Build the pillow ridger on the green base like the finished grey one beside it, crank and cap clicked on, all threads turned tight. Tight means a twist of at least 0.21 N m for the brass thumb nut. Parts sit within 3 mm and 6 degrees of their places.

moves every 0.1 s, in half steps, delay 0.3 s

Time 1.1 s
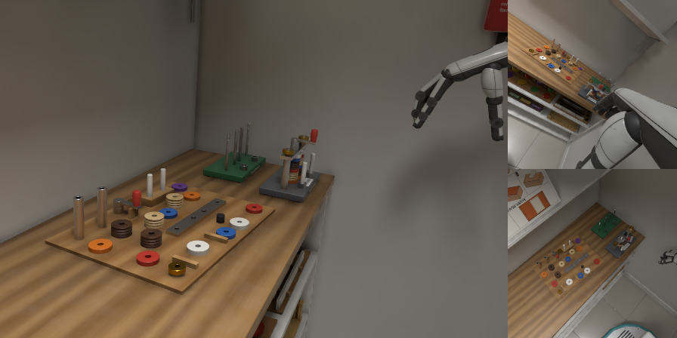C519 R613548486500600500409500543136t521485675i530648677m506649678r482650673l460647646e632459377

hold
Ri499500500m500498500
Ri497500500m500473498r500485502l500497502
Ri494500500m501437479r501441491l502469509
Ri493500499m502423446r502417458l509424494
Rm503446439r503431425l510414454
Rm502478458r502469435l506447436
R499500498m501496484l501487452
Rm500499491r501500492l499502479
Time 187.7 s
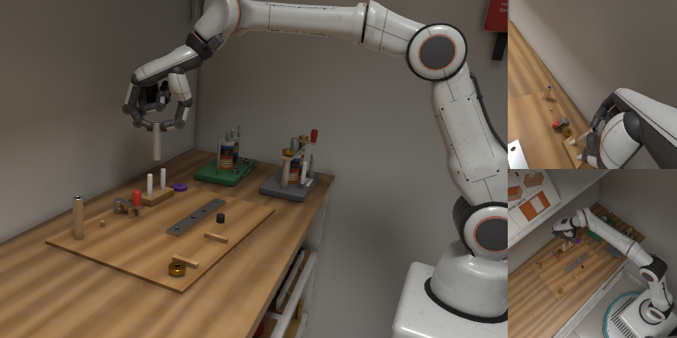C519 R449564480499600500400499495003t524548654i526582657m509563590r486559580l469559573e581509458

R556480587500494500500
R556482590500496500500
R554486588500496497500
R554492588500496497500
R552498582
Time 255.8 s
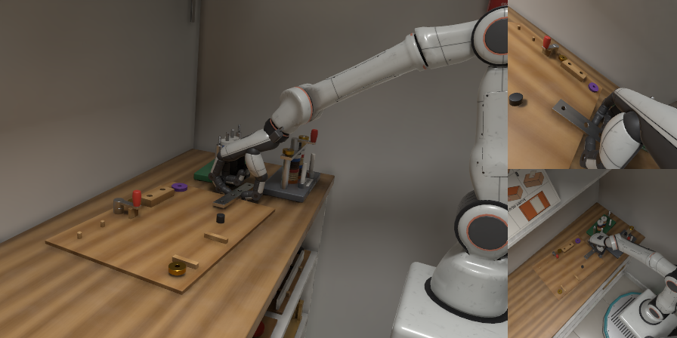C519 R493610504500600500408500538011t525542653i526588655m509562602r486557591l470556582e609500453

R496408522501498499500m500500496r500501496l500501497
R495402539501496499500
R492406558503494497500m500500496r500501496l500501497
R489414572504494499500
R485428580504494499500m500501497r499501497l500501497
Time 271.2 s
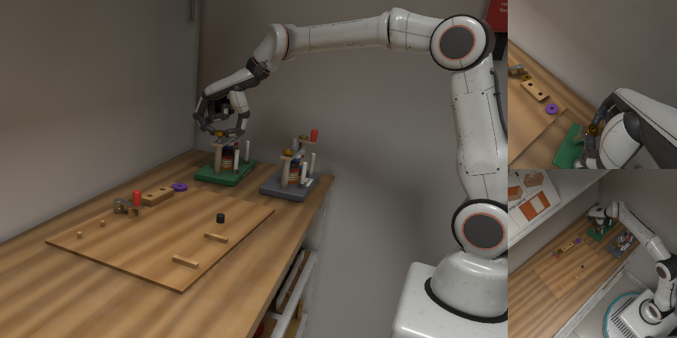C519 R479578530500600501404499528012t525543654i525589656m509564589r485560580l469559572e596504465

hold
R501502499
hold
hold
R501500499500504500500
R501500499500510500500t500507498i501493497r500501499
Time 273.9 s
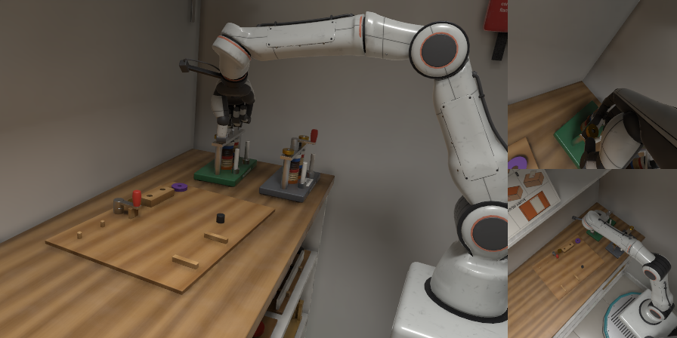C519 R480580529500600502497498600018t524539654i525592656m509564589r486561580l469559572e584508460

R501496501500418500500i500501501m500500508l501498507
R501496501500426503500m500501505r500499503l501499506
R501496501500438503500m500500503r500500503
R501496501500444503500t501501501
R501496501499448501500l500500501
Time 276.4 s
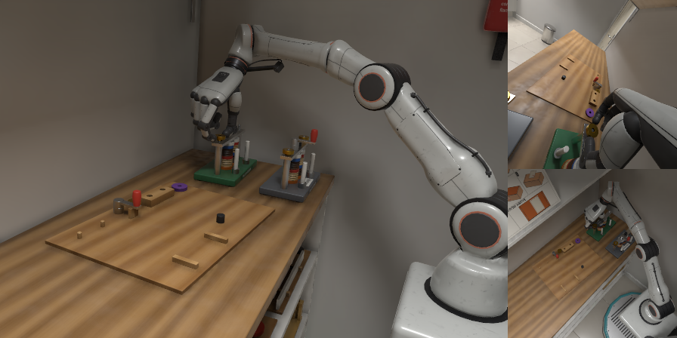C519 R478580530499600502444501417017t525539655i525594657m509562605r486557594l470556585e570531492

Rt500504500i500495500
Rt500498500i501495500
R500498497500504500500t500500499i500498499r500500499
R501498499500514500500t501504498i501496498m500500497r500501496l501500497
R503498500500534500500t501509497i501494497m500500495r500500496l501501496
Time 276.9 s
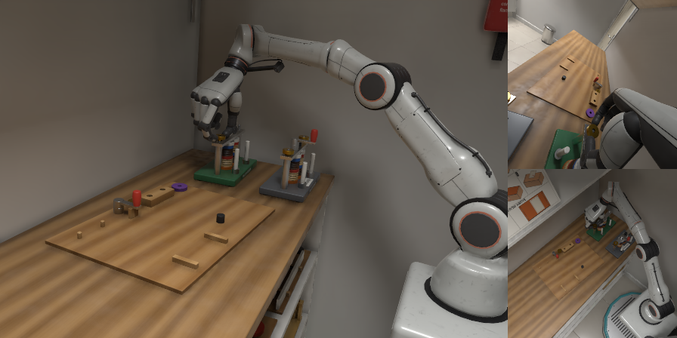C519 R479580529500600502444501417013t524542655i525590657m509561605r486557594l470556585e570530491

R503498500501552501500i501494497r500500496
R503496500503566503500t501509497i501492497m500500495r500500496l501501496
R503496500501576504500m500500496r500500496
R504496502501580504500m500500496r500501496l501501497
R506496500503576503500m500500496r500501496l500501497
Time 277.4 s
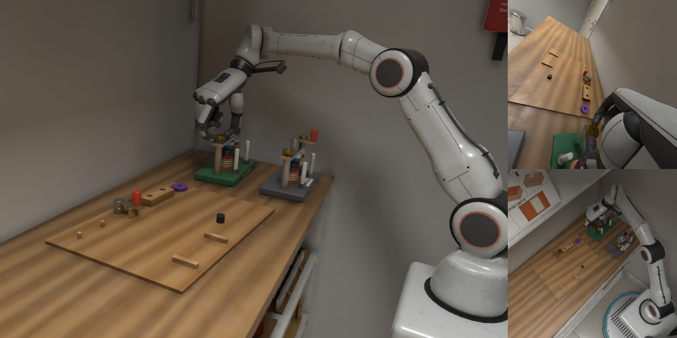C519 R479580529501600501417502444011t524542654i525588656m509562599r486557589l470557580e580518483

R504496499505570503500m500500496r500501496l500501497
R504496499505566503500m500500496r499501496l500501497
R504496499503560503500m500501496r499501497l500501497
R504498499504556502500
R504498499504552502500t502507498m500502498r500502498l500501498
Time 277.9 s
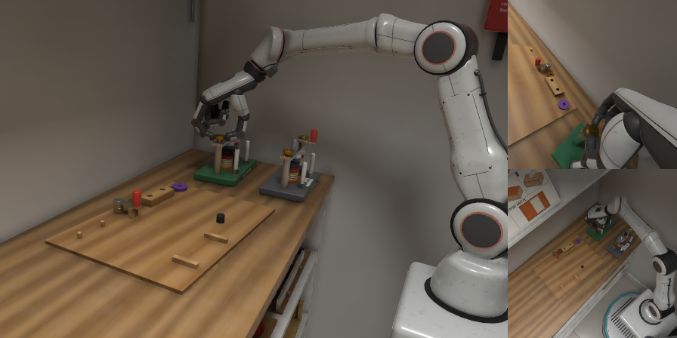C519 R479580530501600500400501504011t523543654i525588656m509562593r486558583l470558575e592507471

R504496499503552500500
R503496500503552500500
R503496500503552500500
R504498499503552500500
R504498499503558500500
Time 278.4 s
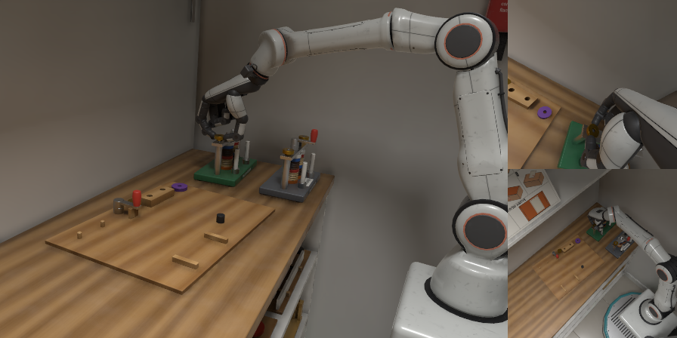C519 R479580530500600500416500554012t524543654i525588656m509564589r486560580l469560572e597503462

R504498499503564500500
R504496499501574499500
R504496499501586499500i501493497r499501500
R501496499503568497500t500503499i500497499
R501496499503532497500t500500499i500501500r500499500
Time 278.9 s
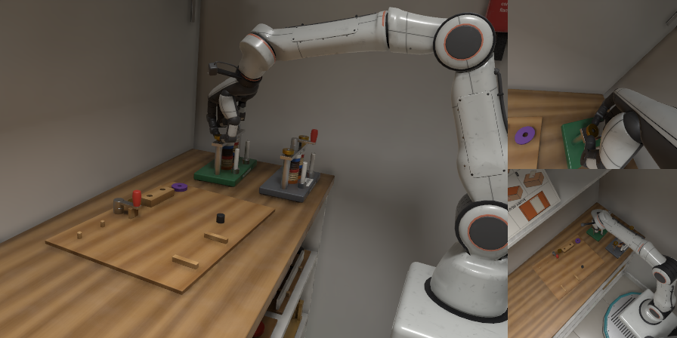C519 R480580530499600500465499594012t525543654i525588656m509564589r486560580l469560572e592505459

R503498500501510499500t500499500i500501500r501500500
Rt500499500i500502500
Rt500498500i500502500
R503498500499500499500t500497500i499503500
hold
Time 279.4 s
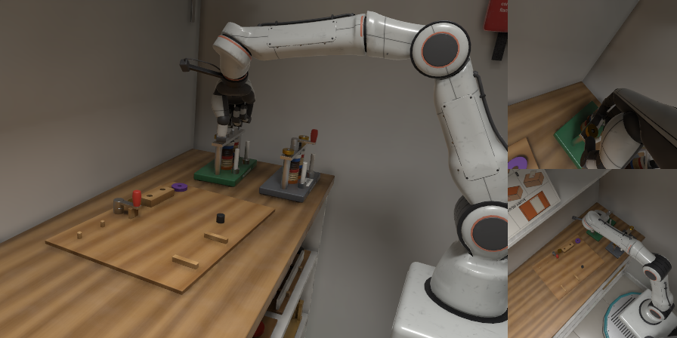C519 R480580529499600502497498600014t524541655i525589657m509564589r486560580l469560572e584508460

Rt500499500i499503500m500499505r499499502l501498503
Ri500502500m500499508r500495505l500498505
R500500500500496500500t500501500m500499508r499498508l501497508
R500500500500486500500m499500509r500499506l501498507
R501498501500456500500m499499508r500500504l500500504
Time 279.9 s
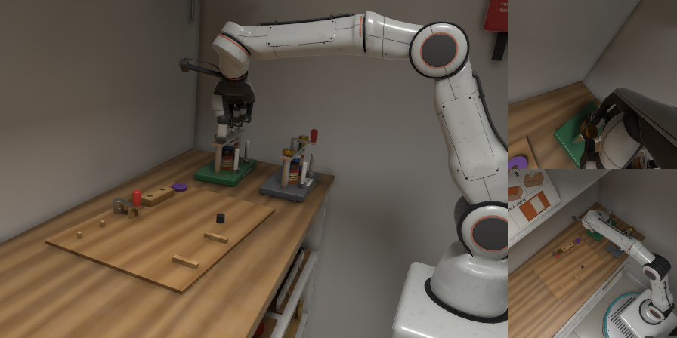C519 R480580529500600501497499600019t524538655i524594657m509563592r486560581l469558574e584508460

R501496501500424500500r500500503l500500502
R504496502500418500500r500500503l500500503
R501496501500426503500m500500501r500500503l501499503
R500496500500436503500m500500501r500500503
R501496501500444503500
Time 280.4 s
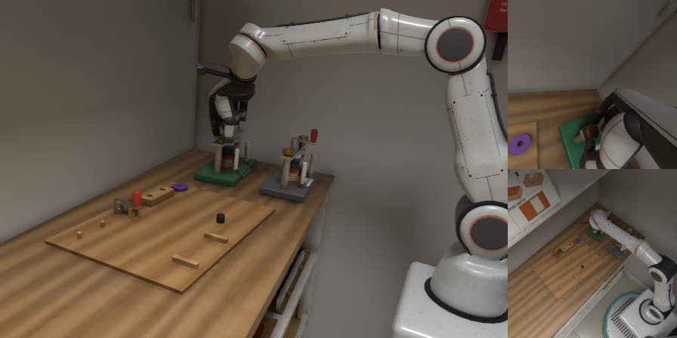C519 R480580530502600502451499587018t524539655i524595657m508561604r486557590l469556582e593504459

R501496501499448501500r500500502
R503496500499450501500
R501498501499450501500
R501498501499448501500
R500496500497444503500
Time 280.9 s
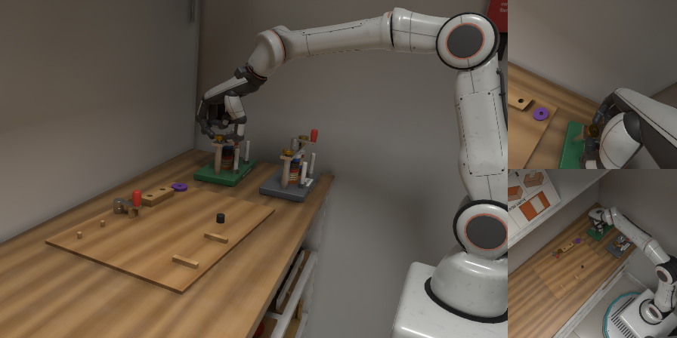C519 R479580530501600502415500553018t524539655i524595657m508561605r486557594l470556584e597503461

R500496500497442503500
R500498500497440500500
R500498497497434500500
R500498497497428500500
R501498499497424500500
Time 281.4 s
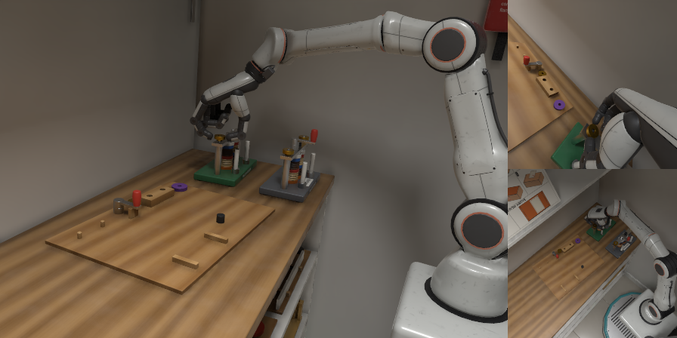C519 R479580530500600503400500497018t524539655i524595657m508561605r486557594l470556584e592507470

R500498497497420497500t500504500i500496500
R501498499497426497500t500505500i500495500
R500500497497432497500i500494500
R500500497497452497500t500498500i501494500
R500500497496476496500t500498499i500498499
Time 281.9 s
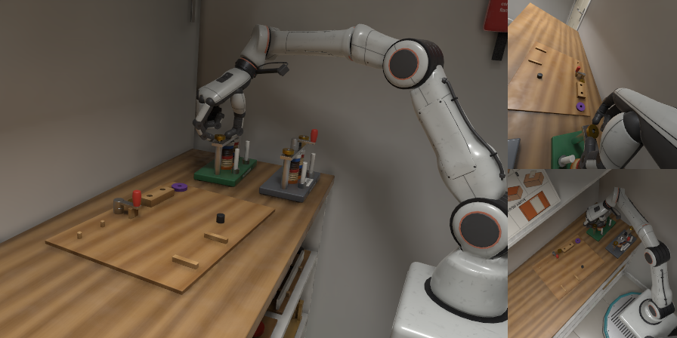C519 R478580529499600503422501438015t524541655i524593657m508561605r486557594l470556584e581517482

R503498497497494497500t500503498i500497498m500501498r500500498l500500499
R504500499499506499500t501507497i501494496m500500495r500500496l501500496
R504496499500528500500t501507498i502493497r500500496
R503498500499552501500t501508498i501492497m500500495r500500496l501501496
R503496500500566503500m500500496r500500496l501501496
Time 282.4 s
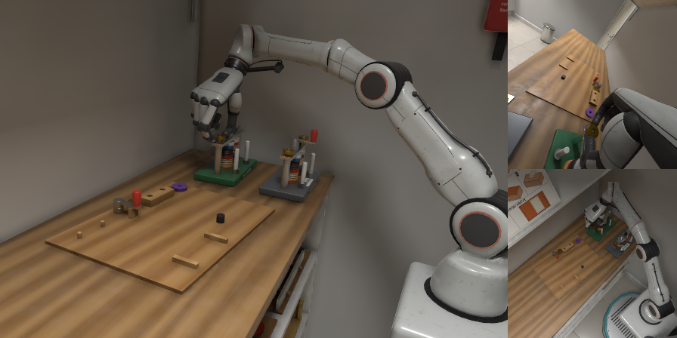C519 R478580529500600502442502418013t524541654i525589656m509562604r486557593l470556584e571530491

R503496500501574501500m500500496r500500496
R504496499503578503500m500500496r499501496l500501497
R504496499504576504500m501500496r499501496l500501497
R504496499504574504500m501500496r500501496l500501497
R504498499503568503500m500501496r500501496l500501497
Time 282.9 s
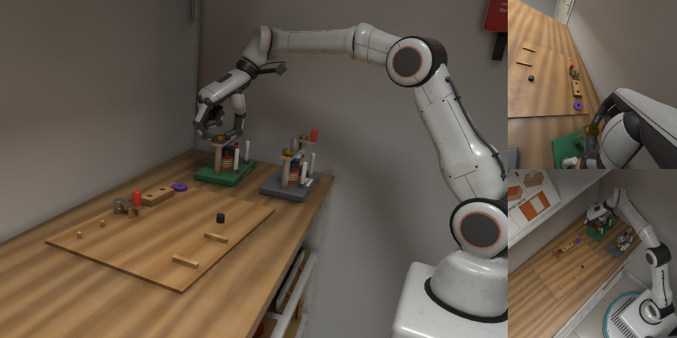C519 R479580530502600501408502460011t524543654i525588656m509562596r487557586l471557577e582515481

R504498499503560503500
R504498499504558502500m500502498r499502498l500501498
R504498499504554502500
R504498499504552502500
R504498499503552500500r500502499
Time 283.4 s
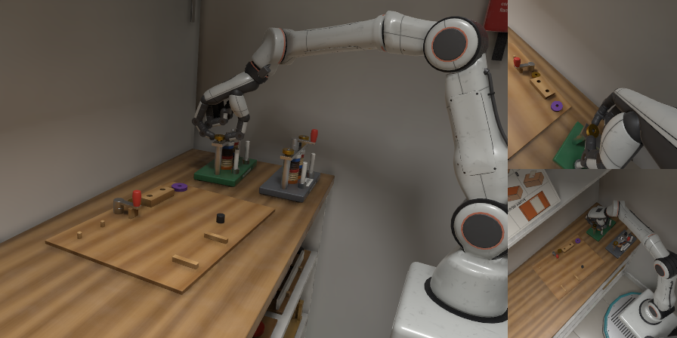C519 R479580530501600500404500529011t524543654i525588656m509563590r486558580l469559573e596504465

R504496499501552501500
R504496499503552500500
R504498499503558500500
R503498497503564500500
R504496499503574500500
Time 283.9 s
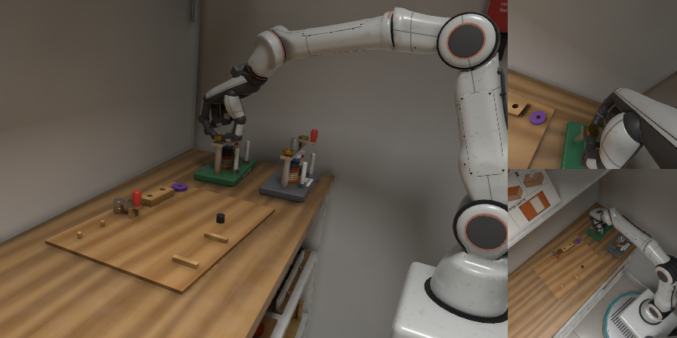C519 R480580530500600500426500568012t524543654i525588656m509564589r486561579l469559572e597503461

R504496499501584499500
R503496497501572499500t501504499i501496499
R501496499501540499500t499500500i500501500
R503496500501514499500t500499500
Rt500499499i500502499
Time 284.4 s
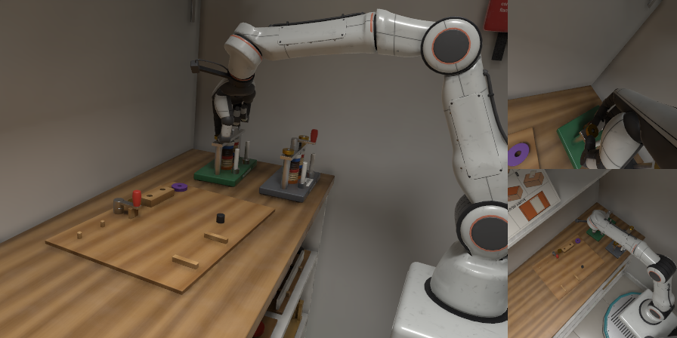C519 R480580529499600501491499600012t524543654i525588657m509564589r486561579l469559572e586507460

Rt500498499i500502499
Rt500498500i500503500
Rt500497500i499503500
Rt500498500i499503500m500499502r500499502l500499502
R503500500500498500500t500500501m500499508r500496505
R503500500500490500500t500501500m500497510r500497508l500499506
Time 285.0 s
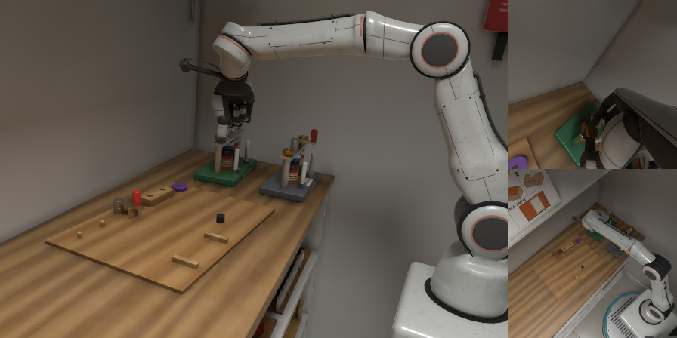C519 R480580529500600502497498600016t524540654i525591656m509564589r486561579l469559572e584508460

R501500501499462499500t500501500m499499510r500499506l502496506
R501498501499430499500m499500508r500500504l501498507
R501496501500420500500r500500503l501499506
R501496501500424503500r500500503
R500496500500434503500m500500501r500500503
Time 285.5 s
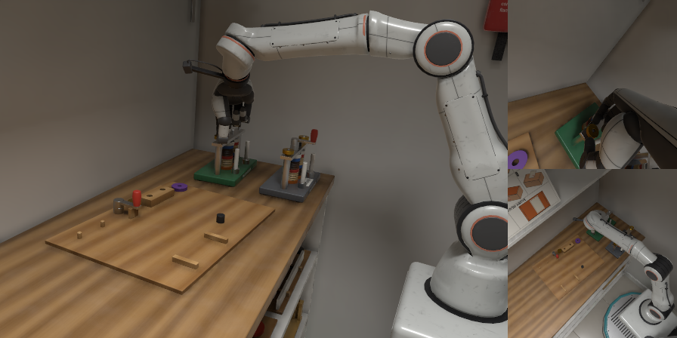C519 R480580529501600501483499599017t524539654i524594656m509561600r486557587l469557578e587507460

R501496501500442503500m500500501r500500503l500500502
R501496501500448503500r500500503
R501498501499448501500
R501498501499450501500
R503498500497450503500
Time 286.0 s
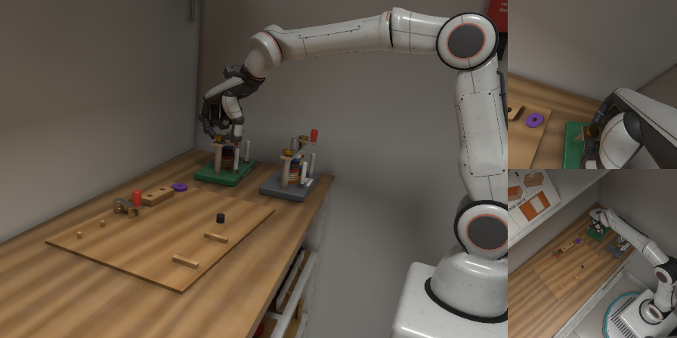C519 R479580530501600502422500563018t524539654i524595656m509561605r486557592l470556584e597503461

R501496499497446503500
R500496500499442501500
R499498501497440500500
R499498499497434500500
R500498497497430500500
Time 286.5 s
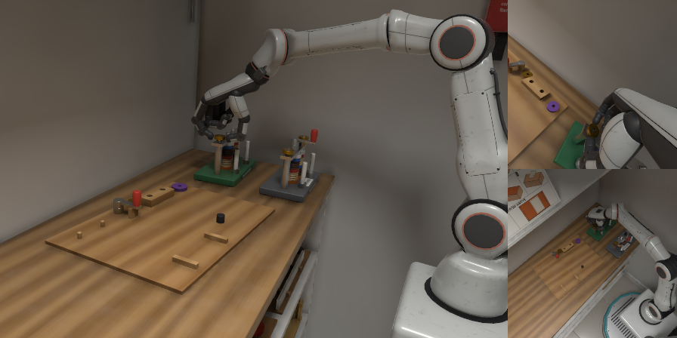C519 R479580530500600502402500522018t524539654i524595656m509561605r486557594l469556585e596504465

R501498499497426500500
R500498497496424498500t500503500i500497500
R501498499497424497500t500505500i500495500
R501500499497430497500
R500500497497448497500t500498500i501495500
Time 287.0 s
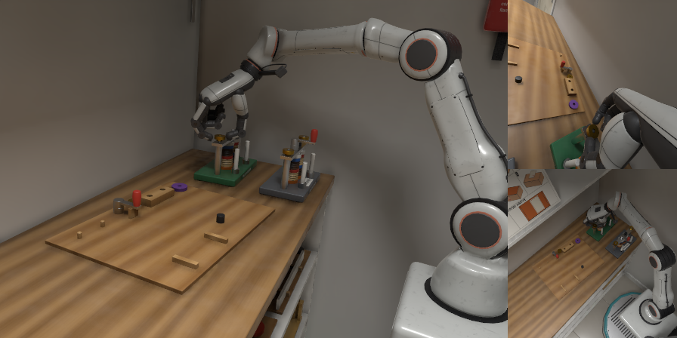C519 R479580530499600503409501460018t524539654i524595656m509561605r486557594l469556585e585512478

R499500496497470497500i500499500
R502498496497490497500t500501499i500497499m500500499r500500499l501500499
R503500497497504497500t501506498i501495497m500500496r500500496l501500496
R503498500499524499500t500507498i501494497m500500495
R503498500500546500500t500503499i500497499m500500495r500500496l501501496
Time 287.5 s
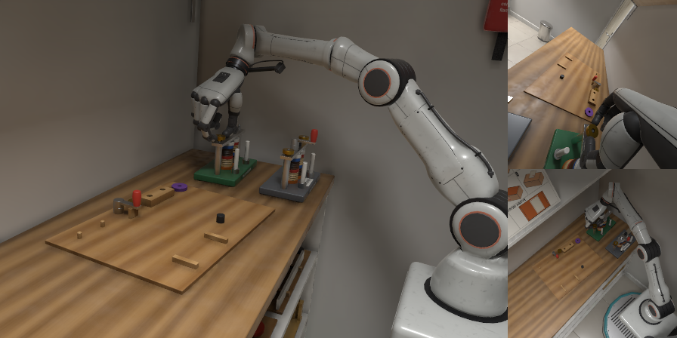C519 R478580529499600503443501418014t524540655i525590657m509561605r486557594l469556585e571529491

R504496499500562503500t500503499i500497499m500500495r500500496l501501496
R503498500501572504500t501504499m500500496r500500496
R504498502503580503500t502506498i501495498m500500496r499501496l500501497
R504496499503578503500t502506498i501494498m500500496r499501496l500501497
R504498499503574503500m500500496r500501496l500501497
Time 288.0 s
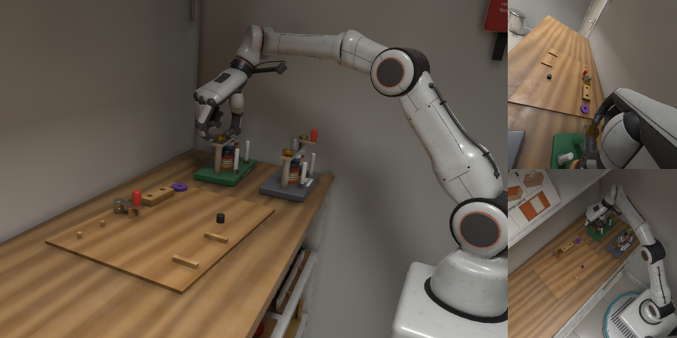C519 R479580529501600501421501438012t523541654i525589656m509562598r486557588l470557580e578520485

R504498499504568504500t501508498i501492497m500501496r500501496l500501497
R504496499504564504500l500501497
R504498499504558502500m500502498r499502498
R504498499503554500500
R504498499503552500500
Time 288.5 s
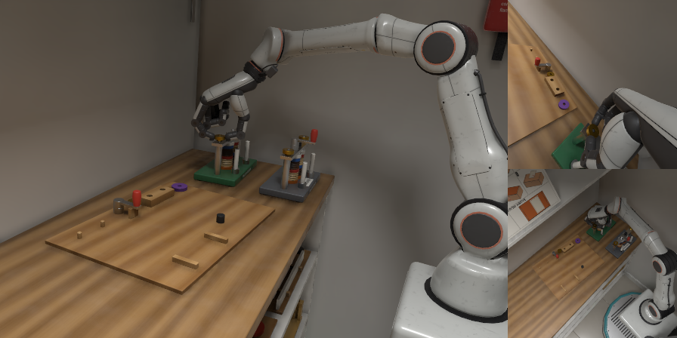C519 R479580530501600500400501505012t524542654i525589656m509562592r486558582l470558575e593506469

R504498499504552502500r500502499
R504496499504552502500
R504496499503552500500
R504498499501556499500
R504498499503562500500
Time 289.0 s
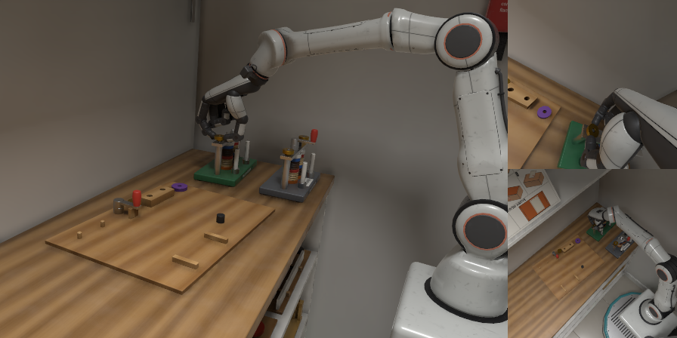C519 R479580530500600501416500554012t524543654i525589656m509564590r486560580l469559573e597503461

R504498499503570500500
R504498499503582500500
R501498499501578499500t501504499i501495499
R501496499501548499500t500501500i500499500
R503498500500518497500t500499500i500501500
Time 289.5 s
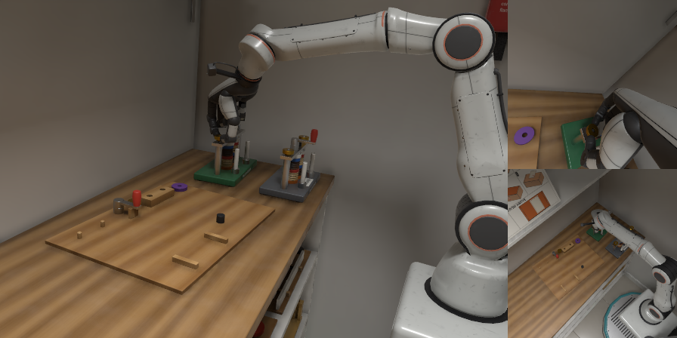C519 R480580530499600501459499591012t524543654i525589656m509564590r486561579l469559572e593504459

Ri500502499
Rt500499499i500502499
R503498500500500500500t500498500i500503500
hold
Rt500498500
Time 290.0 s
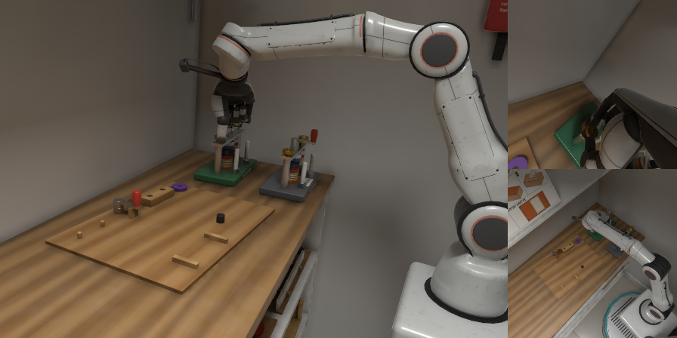C519 R480580529500600502497498600015t524541655i525590656m509564590r486561579l469559572e584508460

R501500499500498500500t500500499i499501500m500499503r500499502l500499502
R501500499500494500500t500501500i499501500m500499508r500496505l500499504
R503500500500478500500m500498510r500497509l500498504
R503498503499444499500t500500501i500501500m500499510r500500506l501498508
R501496501499420499500m500500507r500500504
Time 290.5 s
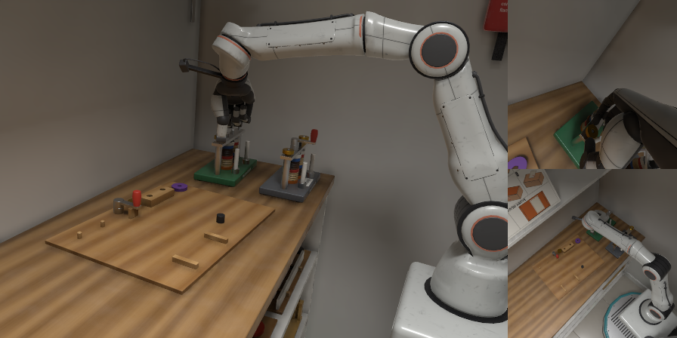C519 R480580529500600502497498600018t524538654i525593656m509563590r486561580l469559573e584508460

R501496501499422501500m500500505r500500503l501499506
R501496501500430503500r500500503
R501496501500438503500r500500503
R501496501500444503500r500500503
R501496501500448503500r500499502
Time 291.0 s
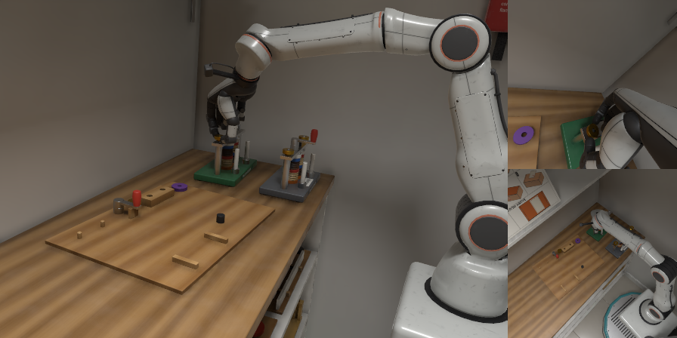C519 R480581529502600501448500585018t524539655i524594656m509562604r486558589l469556582e594504459

R501496501499450501500r500499502
R500496500499448501500
R500498500497448503500
R500498500497446503500
R501498499497442500500
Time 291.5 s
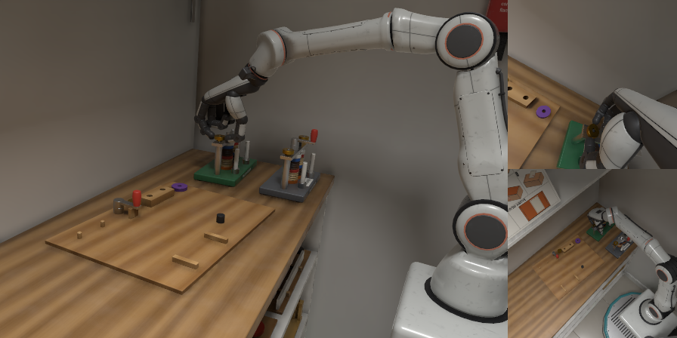C519 R479580530501600502409500542018t524539655i524594656m509561605r486557594l470555584e597504463

R501496499497436500500
R500498500497432500500
R500498500497428500500
R500498497497422500500
R500498497496422498500t500505500i500495500
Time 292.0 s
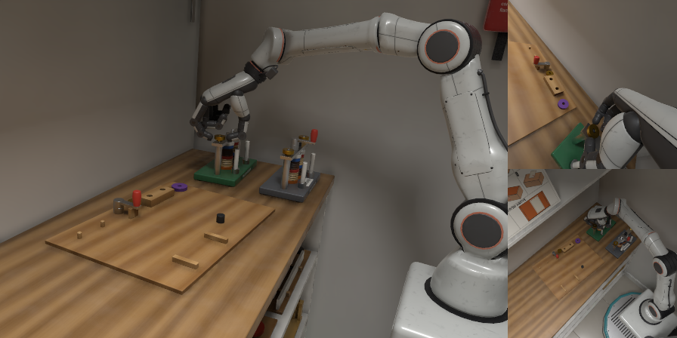C519 R479580530501600503400501493018t524539655i524594656m509561605r486557594l470555584e592507471

R501498499497428497500
R501500499497438497500i501495500
R500498497497458497500t500497500i501495500
R500500497497480497500t500498499i500499499
R503498497497498497500t500502498i500497498m500500499r500500498l500500499
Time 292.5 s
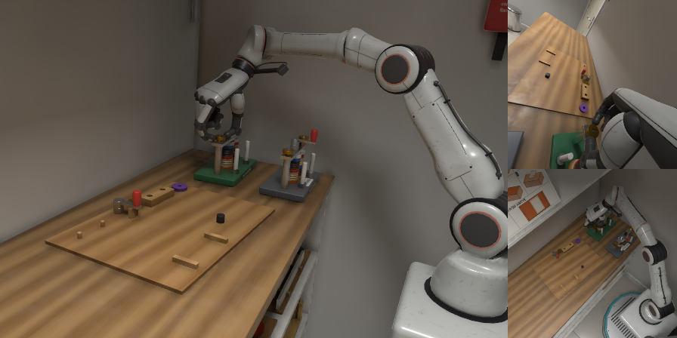C519 R479580530499600503428502430013t524542655i524591657m509561605r486557594l470555584e577522486

R504500499499514499500t501507498i501495497m500500495r500500496l501500496
R503498500500536500500t501508498i501493497r500500496l501501496
R503496500499554501500m500500495r500500496l501501496
R503496500500568503500t501507498i501492498m500500496r500500496l501501496
R503496500503576503500m500500496r500500496
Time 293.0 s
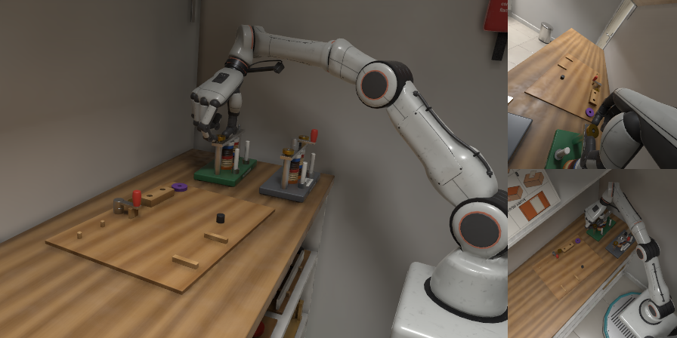C519 R478581529500600502437502422011t524542654i525588656m509561602r486557591l470556582e574525488

R504496499503578503500m500500496r500501496l500501497
R506498500504576504500m500500496r499501496l500501497
R506498500504570504500m500500496r499501496l500501497
R504498499503564503500m500501496r499501496l500501497
R504498499503562503500
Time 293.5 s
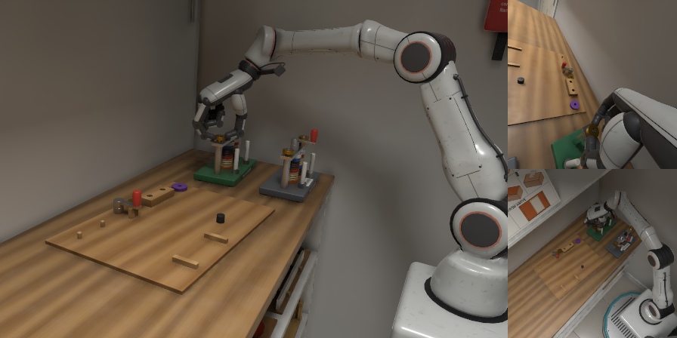C519 R479580530501600500404502472011t523543654i525588656m509562596r486557586l470557577e587511477

R504498499504558502500m500502498r500502498l500501498
R504498499504554502500
R504498499503552500500
R504498499503550500500m500500499r499502499
R504498499503552500500
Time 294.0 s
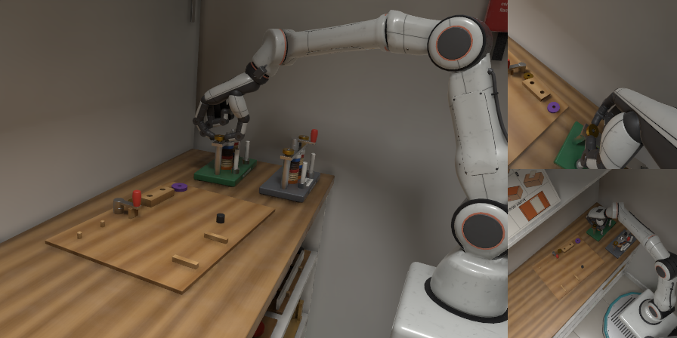C519 R479580530500600500405500532011t524543654i525588657m509563590r486558580l469559573e596504465

R504498499503554500500
R504498499503558500500
R504498499503564500500
R504498499501576499500
R503498497501584499500t501506498i501493497
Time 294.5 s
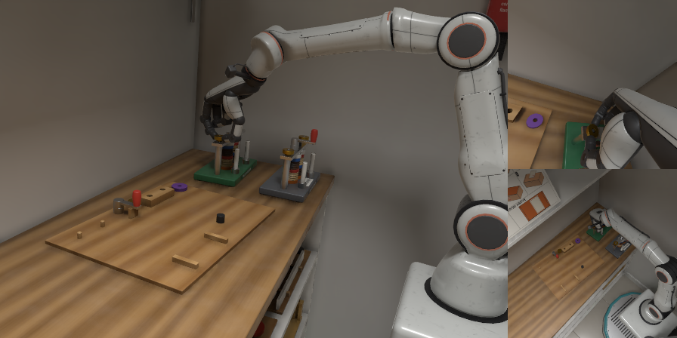C519 R480580530500600500433499574012t524543654i525588657m509564589r485561579l469559572e597503460

R503496497501564499500t500503499i500497499
R503496500501532499500t500500499i500501500
R503498500t500499500i500501500
Rt500499500i500502500
Rt500498500i500503500
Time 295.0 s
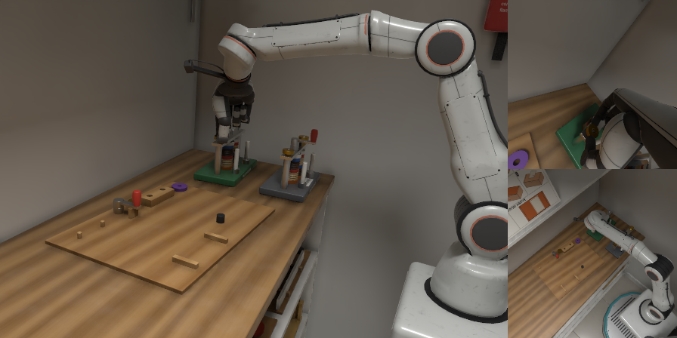C519 R480580529499600501493499600012t524542654i525588657m509564589r485561579l469559572e585507460

Rt500497500i500504500
Rt500497500
Rt500499500i499503500m500499505r500498503l501498503
Rt500501500m500499508r501499505l500498504
R503498500500496500500m500499508r502496507l500497508
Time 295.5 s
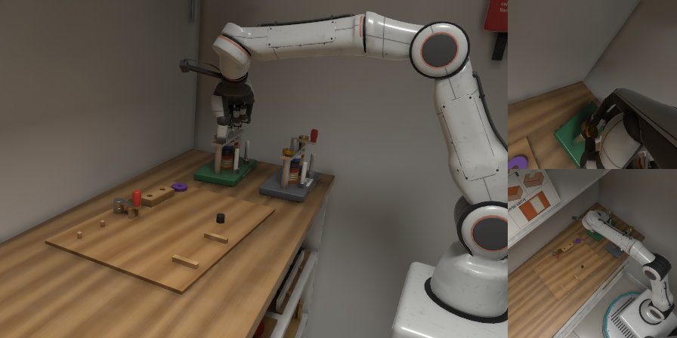C519 R480580529500600502497498600017t524539654i525592657m509564589r485561579l469559572e584508460

R503500500500484500500m500500509r501498509l500499506
R501500501500452500500m500500508r500499506
R501498501499424499500m500500506r499501505l501500502
R503496500500420500500r499500503l501500502
R500496500500426503500m500500502r499500503l501500502
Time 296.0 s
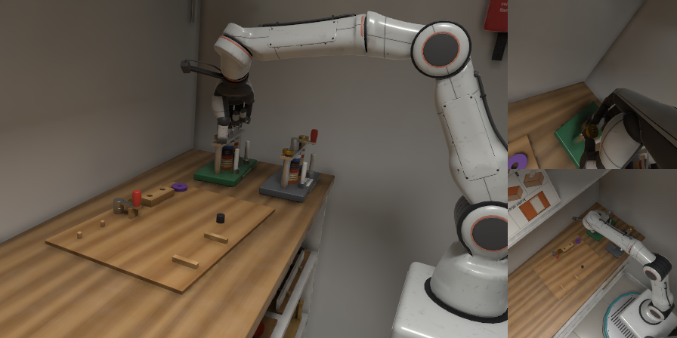C519 R480581530500600502491498600018t524539654i524595657m509562599r487557587l469556579e585507460

R501496501500438503500l500500503
R501496501500444503500r500500501
R501496501499448501500
R501496501499450501500l501499501
R501496501499448501500
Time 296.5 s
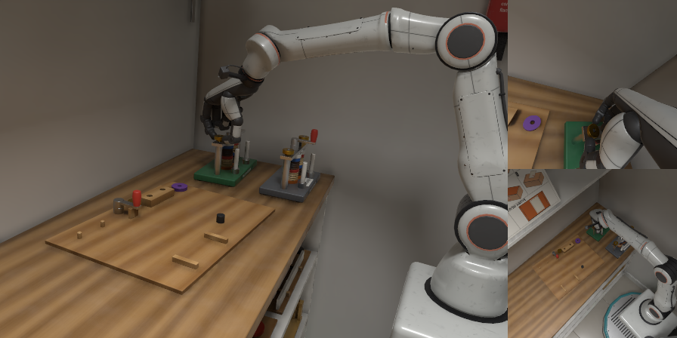C519 R480581530501600502427500568018t524539654i524595657m509562605r486557594l469556583e597503460

R500496500499448501500
R500496500497446503500
R500498500496444501500
R500498500497442500500
R499498499497436500500
